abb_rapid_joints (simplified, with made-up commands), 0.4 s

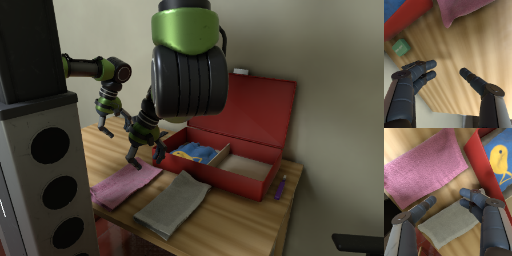R joints -49 -23 102 33 -82 57, 205 1 106, 22 16 -96, 93 -32 16, 44, tips 0 -31 146, 12 30 147, -12 30 147. L joints -1 -25 106 -13 -102 -19, 286 243 117, 28 -1 -96, -89 36 -27, 44, tips 0 31 145, 12 -30 147, -12 -30 147. Torso joints 816. Base. Camera -294 -544 527, 74 56 -39, 61 -79 2
T_ROB_R: MoveAbsJ [-49.3,-23.1,101.6,33.1,-81.8,56.8], v10, fine, tool0;
T_ROB_R: g_MoveTo 44.3;
T_ROB_R: Set_thumb [0.0,-31.2,145.6];
T_ROB_R: Set_index [11.5,30.3,146.7];
T_ROB_R: Set_middle [-11.5,30.1,146.7];
T_ROB_L: MoveAbsJ [-0.6,-25.4,106.1,-13.2,-102.0,-18.9], v10, fine, tool0;
T_ROB_L: g_MoveTo 44.4;
T_ROB_L: Set_thumb [0.0,31.4,145.4];
T_ROB_L: Set_index [11.5,-30.0,146.8];
T_ROB_L: Set_middle [-11.5,-30.2,146.7];
Set_torso [815.7];
Set_base [0.0,0.0,0.0];

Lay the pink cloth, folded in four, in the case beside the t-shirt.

T_ROB_R: MoveAbsJ [-49.4,-22.6,101.1,33.0,-83.0,55.1], v10, fine, tool0;
T_ROB_R: g_MoveTo 44.5;
T_ROB_R: Set_thumb [0.0,-30.9,145.6];
T_ROB_R: Set_middle [-11.5,30.0,146.7];
T_ROB_L: MoveAbsJ [-4.3,-27.4,106.2,-15.7,-95.4,-28.0], v40, fine, tool0;
T_ROB_L: g_MoveTo 44.7;
T_ROB_L: Set_thumb [0.0,30.9,145.5];
T_ROB_L: Set_index [11.5,-29.5,146.8];
T_ROB_L: Set_middle [-11.5,-30.0,146.7];
Set_base [0.3,0.0,0.0];
